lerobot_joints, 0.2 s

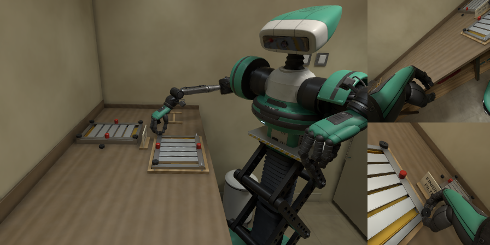R joints -50 54 48 119 64 -53 4, 353 -482 52, 0 0 -100, 100 -4 0, 20, tips 14 28 124, 24 63 125, 6 63 125, -10 41 58, -22 41 52. L joints 70 115 -46 136 114 -62 -2, 327 310 284, -1 0 -100, -88 48 1, 16, tips 15 -31 125, 23 -61 126, 7 -62 126, -10 -40 66, -21 -39 59. Torso joints 302. Base. Camera 844 551 573, -49 -79 -38, -86 52 3
{"right_j1.pos": -49.8, "right_j2.pos": 54.2, "right_j3.pos": 47.7, "right_j4.pos": 119.1, "right_j5.pos": 64.3, "right_j6.pos": -53.1, "right_j7.pos": 4.3, "right_grip.pos": 21, "right_thumb_x.pos": 14.3, "right_thumb_y.pos": 28.0, "right_thumb_z.pos": 124.1, "right_index_x.pos": 23.8, "right_index_y.pos": 62.5, "right_index_z.pos": 125.5, "right_middle_x.pos": 6.4, "right_middle_y.pos": 63.2, "right_middle_z.pos": 125.2, "right_ring_x.pos": -9.8, "right_ring_y.pos": 41.2, "right_ring_z.pos": 57.6, "right_little_x.pos": -21.5, "right_little_y.pos": 40.7, "right_little_z.pos": 52.4, "left_j1.pos": 70.1, "left_j2.pos": 114.5, "left_j3.pos": -45.6, "left_j4.pos": 136.1, "left_j5.pos": 114.5, "left_j6.pos": -61.7, "left_j7.pos": -1.7, "left_grip.pos": 16, "left_thumb_x.pos": 15.5, "left_thumb_y.pos": -31.2, "left_thumb_z.pos": 124.8, "left_index_x.pos": 23.3, "left_index_y.pos": -61.5, "left_index_z.pos": 125.7, "left_middle_x.pos": 6.7, "left_middle_y.pos": -62.0, "left_middle_z.pos": 125.6, "left_ring_x.pos": -10.0, "left_ring_y.pos": -40.1, "left_ring_z.pos": 65.9, "left_little_x.pos": -21.5, "left_little_y.pos": -39.2, "left_little_z.pos": 59.1, "t1.pos": 301.6, "forward.pos": 0.0, "left.pos": 0.0, "turn_left.pos": 0.0}

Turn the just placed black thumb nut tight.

{"right_j1.pos": -44.7, "right_j2.pos": 53.1, "right_j3.pos": 41.3, "right_j4.pos": 125.7, "right_j5.pos": 39.6, "right_j6.pos": -64.0, "right_j7.pos": 41.7, "right_grip.pos": 5, "right_thumb_x.pos": 16.9, "right_thumb_y.pos": 44.5, "right_thumb_z.pos": 119.0, "right_index_x.pos": 22.2, "right_index_y.pos": 54.2, "right_index_z.pos": 123.1, "right_middle_x.pos": 6.1, "right_middle_y.pos": 55.7, "right_middle_z.pos": 122.6, "right_ring_x.pos": -9.9, "right_ring_y.pos": 41.5, "right_ring_z.pos": 56.9, "right_little_x.pos": -21.2, "right_little_y.pos": 40.8, "right_little_z.pos": 52.1, "left_j1.pos": 70.1, "left_j2.pos": 114.5, "left_j3.pos": -45.7, "left_j4.pos": 136.0, "left_j5.pos": 114.5, "left_j6.pos": -61.7, "left_j7.pos": -1.8, "left_grip.pos": 16, "left_thumb_x.pos": 15.3, "left_thumb_y.pos": -31.4, "left_thumb_z.pos": 125.0, "left_index_x.pos": 23.3, "left_index_y.pos": -61.5, "left_index_z.pos": 125.7, "left_middle_x.pos": 6.7, "left_middle_y.pos": -62.0, "left_middle_z.pos": 125.7, "left_ring_x.pos": -10.0, "left_ring_y.pos": -40.0, "left_ring_z.pos": 65.9, "left_little_x.pos": -21.2, "left_little_y.pos": -39.2, "left_little_z.pos": 58.5, "t1.pos": 301.6, "forward.pos": 0.0, "left.pos": 0.0, "turn_left.pos": 0.0}
